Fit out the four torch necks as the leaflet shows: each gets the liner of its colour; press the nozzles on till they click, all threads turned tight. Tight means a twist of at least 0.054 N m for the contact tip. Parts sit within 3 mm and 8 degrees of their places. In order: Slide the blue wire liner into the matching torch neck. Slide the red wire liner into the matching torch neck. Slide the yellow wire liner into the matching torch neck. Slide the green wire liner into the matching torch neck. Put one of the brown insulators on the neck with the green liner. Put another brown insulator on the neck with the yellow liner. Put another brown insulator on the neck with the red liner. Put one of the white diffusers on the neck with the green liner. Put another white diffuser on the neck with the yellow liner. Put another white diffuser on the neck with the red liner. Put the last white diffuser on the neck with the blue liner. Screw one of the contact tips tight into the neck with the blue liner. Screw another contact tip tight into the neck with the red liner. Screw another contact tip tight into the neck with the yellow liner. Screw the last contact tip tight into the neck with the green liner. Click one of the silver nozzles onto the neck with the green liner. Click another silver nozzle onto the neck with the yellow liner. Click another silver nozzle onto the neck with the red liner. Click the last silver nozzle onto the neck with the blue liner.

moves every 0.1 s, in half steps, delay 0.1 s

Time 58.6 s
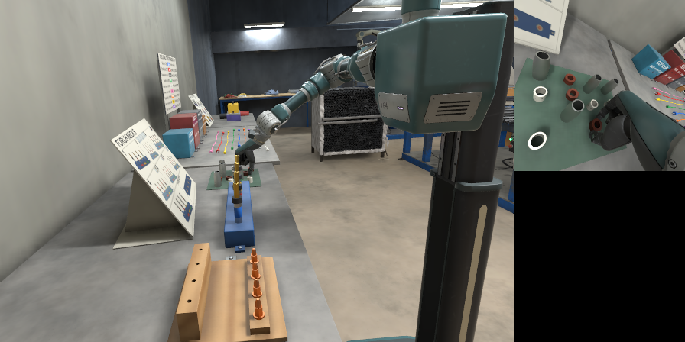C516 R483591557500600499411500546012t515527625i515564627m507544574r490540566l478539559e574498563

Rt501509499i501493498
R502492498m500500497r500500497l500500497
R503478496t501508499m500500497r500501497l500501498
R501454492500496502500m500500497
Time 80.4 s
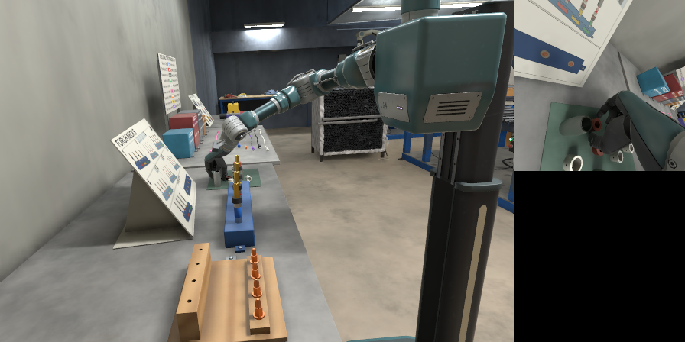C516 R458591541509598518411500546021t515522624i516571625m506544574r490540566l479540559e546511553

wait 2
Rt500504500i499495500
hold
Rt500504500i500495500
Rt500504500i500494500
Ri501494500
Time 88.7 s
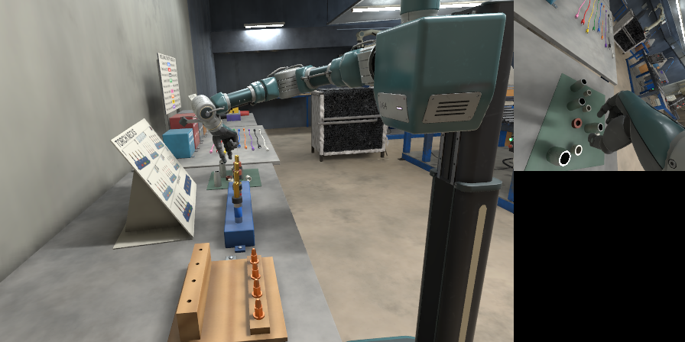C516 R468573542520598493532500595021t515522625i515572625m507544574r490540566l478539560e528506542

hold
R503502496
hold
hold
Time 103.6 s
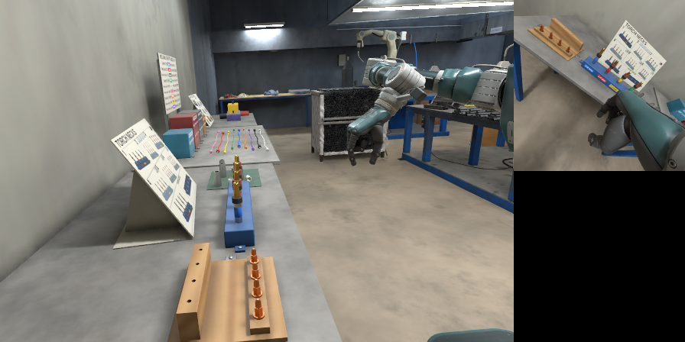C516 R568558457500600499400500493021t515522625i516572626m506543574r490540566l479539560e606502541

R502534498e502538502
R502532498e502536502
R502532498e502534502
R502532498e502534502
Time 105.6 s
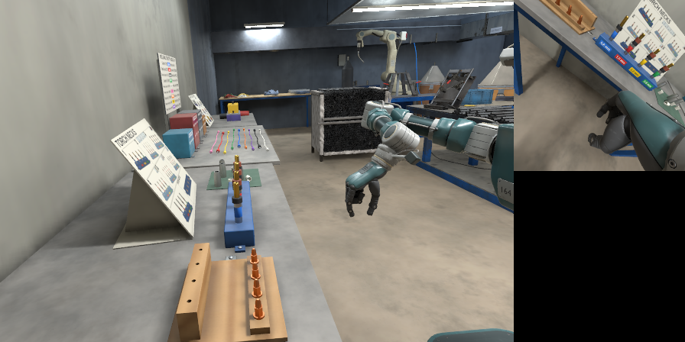C516 R568595457500600499400500493021t515522625i516572626m506543574r490540566l479539560e606540541

R500546498e502546502
R500546498e500550500
R502544498e500548502
R502538498e502540502
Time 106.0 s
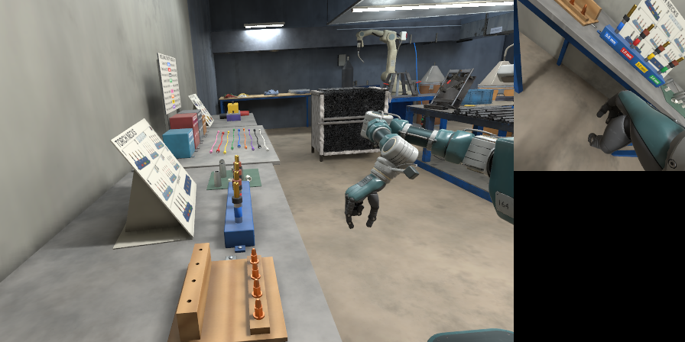C516 R568604457500600499400500493021t515522625i516572626m506543574r490540566l479539560e606549541

R502538498e502540502
R502538498e502540502
R502536498e502538502
R502526498e504534503
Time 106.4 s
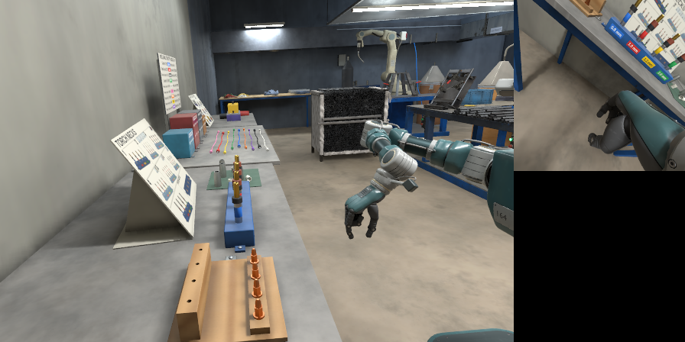C516 R569612457500600499400500493021t515522625i516572626m506543574r490540566l479539560e606557541

R500518498e504524503
R500508498e502514502
R500502498
hold
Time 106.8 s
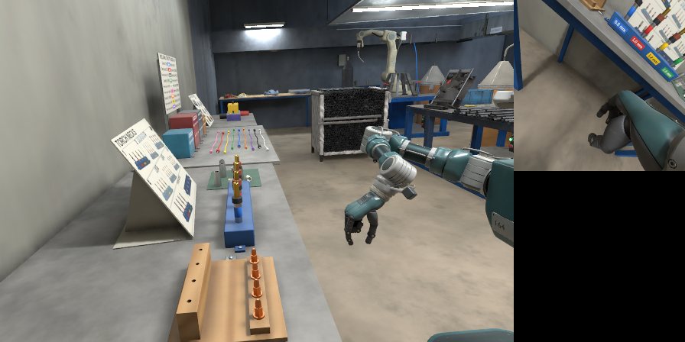C516 R568616457500600499400500493021t515522625i516572626m506543574r490540566l479539560e606562541

hold
hold
hold
R502504498
R502510498e502512502
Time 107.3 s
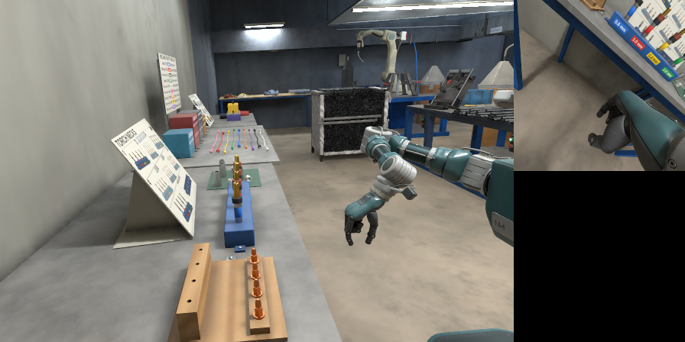C516 R568616457500600499400500493021t515522625i516572626m506543574r490540566l479539560e606562541

R502520500e502522502
R502528500e502532502
R500534498e502536502
R502542498e502544500
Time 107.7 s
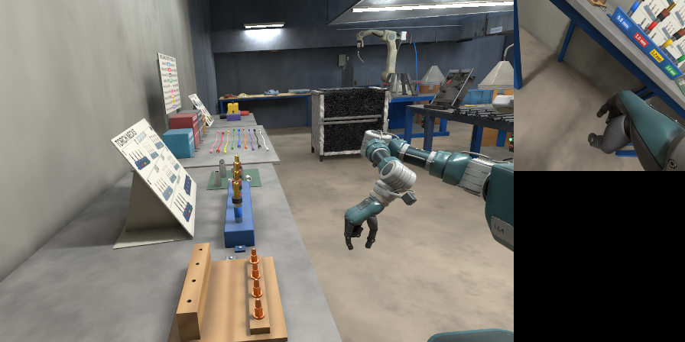C516 R569621457500600499400500493021t515522625i516572626m506543574r490540566l479539560e606566541

R502548498e502548502
R502554500e500552502
R500550498e500548502
R502546498e500546502
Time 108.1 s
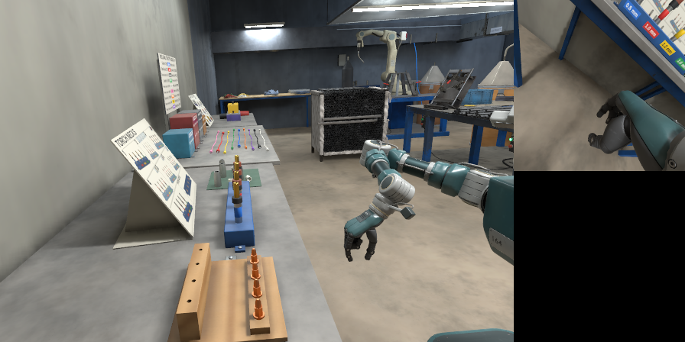C516 R568631457500600500400500493021t515522625i516572626m506543574r490540566l479539560e606575541

R502540498e502542502
R502540498e502542502
R500542498e502544502
R500546498e502548502
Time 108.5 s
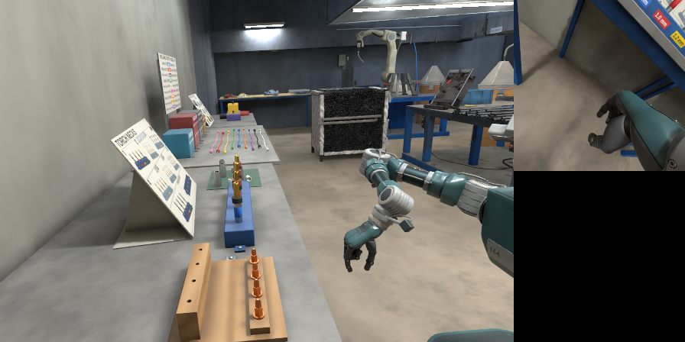C516 R569640457500600499400500493021t515522625i516572626m506543574r490540566l479539560e606583541

R502546500e502550502
R502544500e502548502
R502542498e502544502
R500544498e500546500
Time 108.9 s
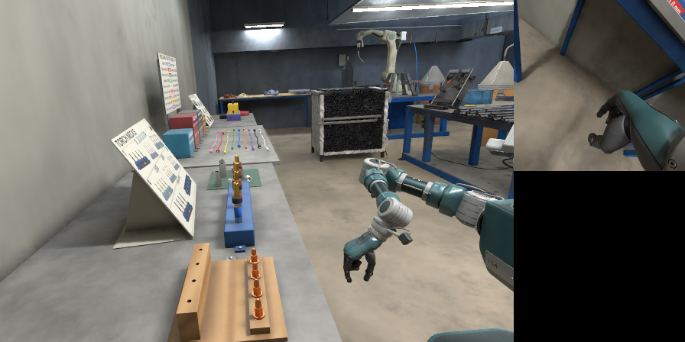C516 R569649457500600499400500493021t515522625i516572626m506543574r490540566l479539560e606593541

R502544498e500546502
R502540498e502542502
R502542498e502542502
R500542498e502546502
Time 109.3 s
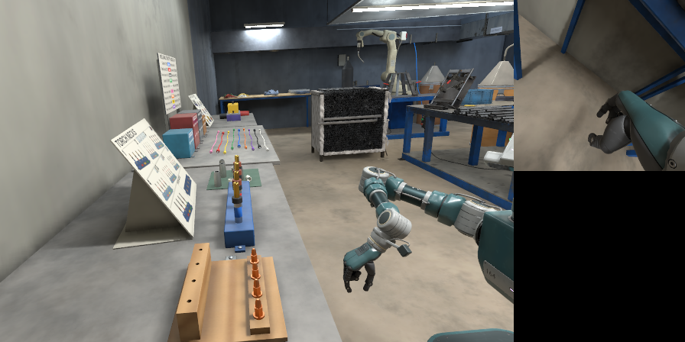C516 R569657457500600499400500493021t515522625i516572626m506543574r490540566l479539560e606601541

R500546500e502548502
R500544500e502548502
R502546500e502548502
R502546498e500548502
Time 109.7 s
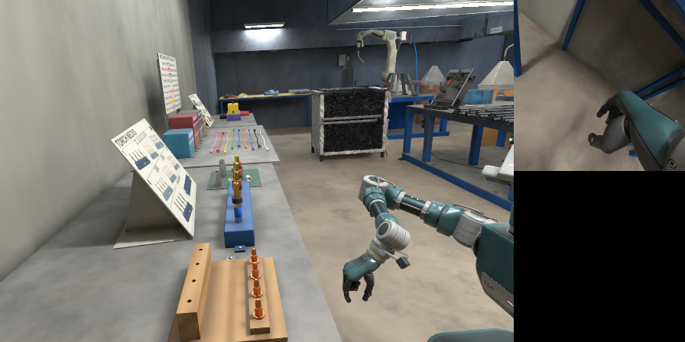C516 R568667457500600499400500493021t515522625i516572626m506543574r490540566l479539560e606610541

R502542498e500542500
R500538498e502540500
R500544498e502546502
R502546500e502550502
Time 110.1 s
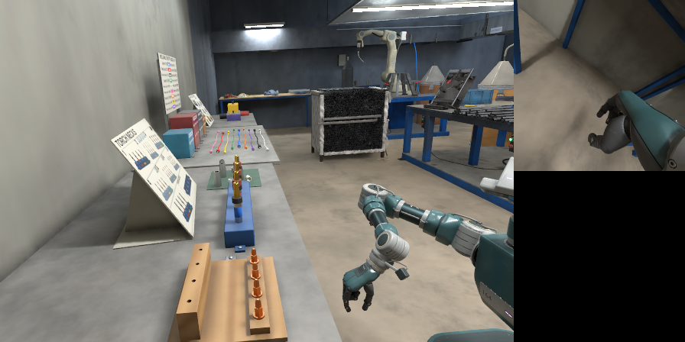C516 R569675457500600499400500493021t515522625i516572626m506543574r490540566l479539560e606619541

R502544500e502548502
R502544500e502546502
R500546498e500546500
R500544498e500546500
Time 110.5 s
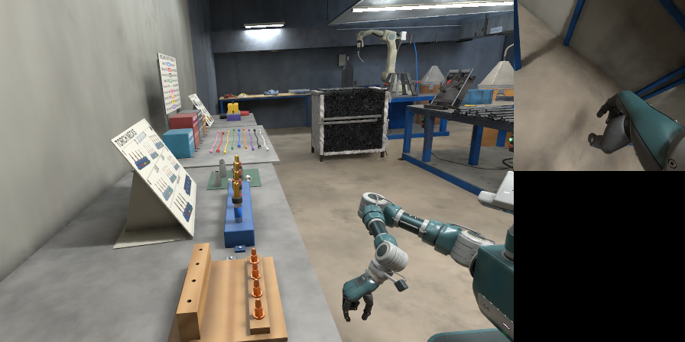C516 R569685457500600499400500493021t515522625i516572626m506543574r490540566l479539560e606628541

R500542498e500546500
R502544500e502546502
R502546500e502546502
R500542500e502544502
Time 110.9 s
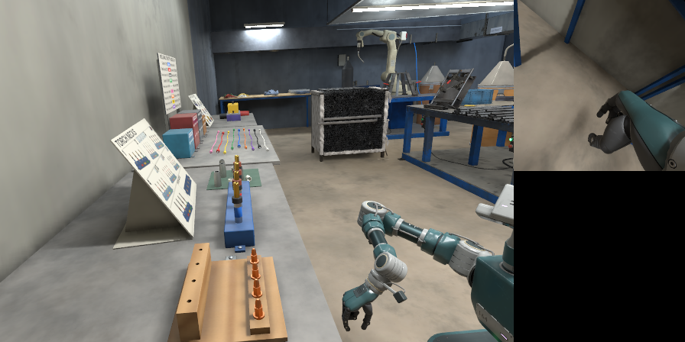C516 R569694457500600499400500493021t515522625i516572626m506543574r490540566l479539560e606637541

R500534498e502540500
R500524498e502534500
R502516498e502524502
R500508500
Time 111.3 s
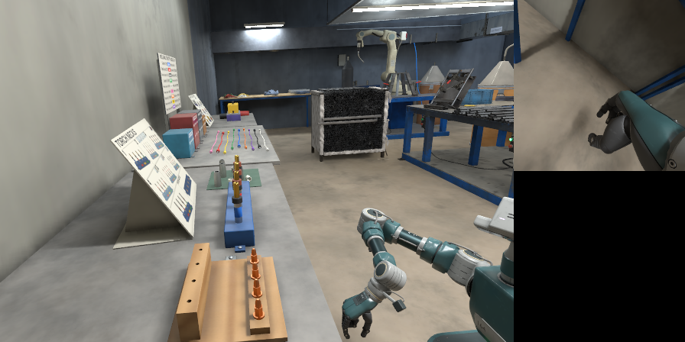C516 R569700457500600499400500493021t515522625i516572626m506543574r490540566l479539560e606645541

hold
hold
hold
R500500498500518500500
R502500498500536500500
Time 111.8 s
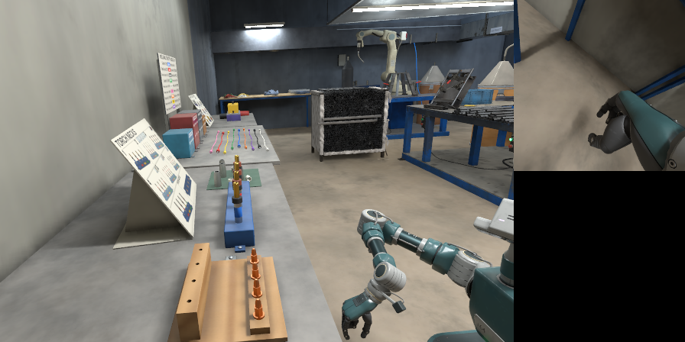C516 R569701457500600499400500493021t515522625i516572626m506543574r490540566l479539560e606647541

R502500498500556500500
R500500500500568500500
R500500498500580500500e458474426
R500500498500586500500e467444417
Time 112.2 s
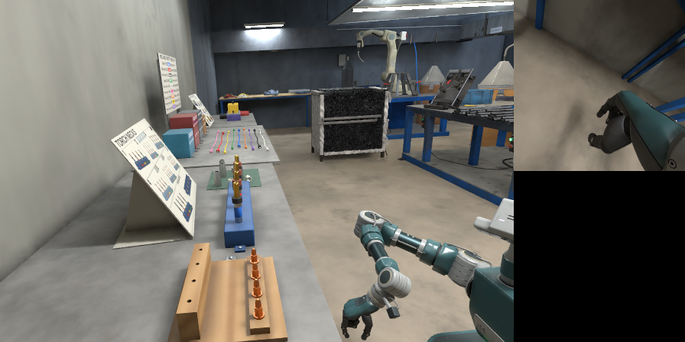C516 R569701457500600499404500526021t515522625i516572626m506543574r490540566l479539560e600645533

R502498498502582500500e481424417
R500498500502572500500e494422427
R500500500500552500500e502438444
R500498500500534500500e505456462
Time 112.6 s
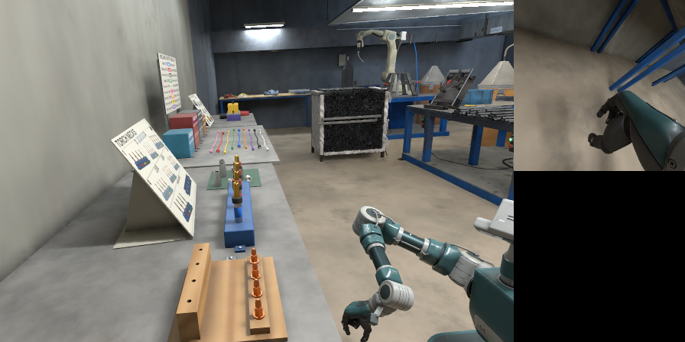C516 R569701457499600500432500573021t515522625i516572626m506543574r490540566l479539560e596632517

R502498500500516500500
hold
hold
hold
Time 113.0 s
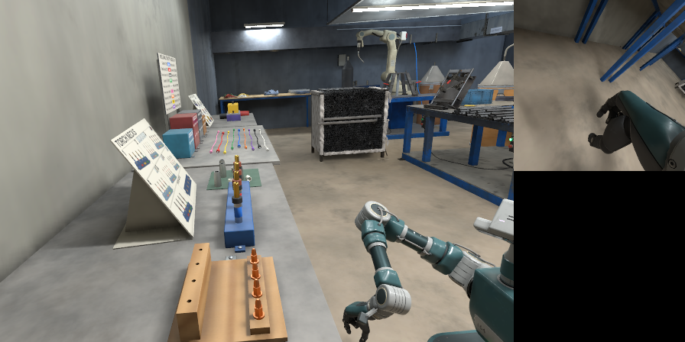C516 R569701457499600499444500583021t515522625i516572626m506543574r490540566l479539560e597626513

hold
hold
R498502500
hold
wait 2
